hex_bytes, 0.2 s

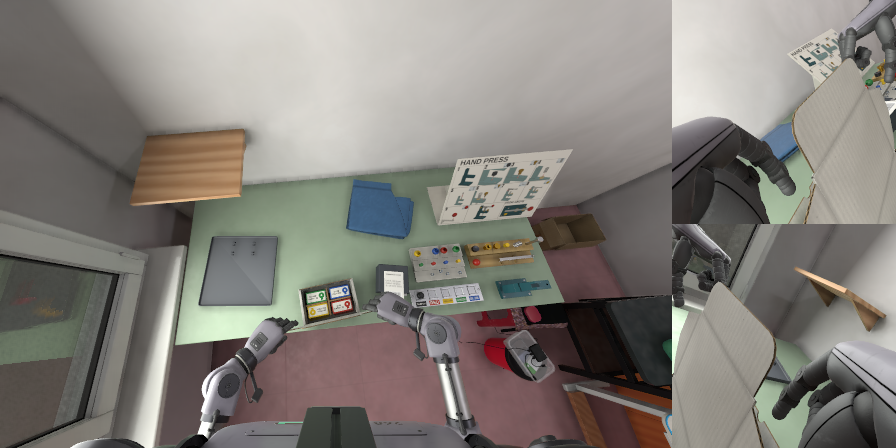R 123 793 1, -38 93 4, -79 -34 51, 29, tips 15 16 124, 23 76 126, 5 44 74, -11 40 66, -27 37 60. L -151 793 -58, 33 92 19, -51 34 -79, 29, tips 15 -16 124, 23 -76 125, 5 -44 74, -11 -40 66, -27 -37 60. Base. Head 0 69. Camera 985, 0 93 36, 100 0 0

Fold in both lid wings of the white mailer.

7EC7C38AA800800800B2C8008008008008008008008008008008008008008008007DD83A8A9800800800B30800800800800800800800800800800800800800800800800800800800800
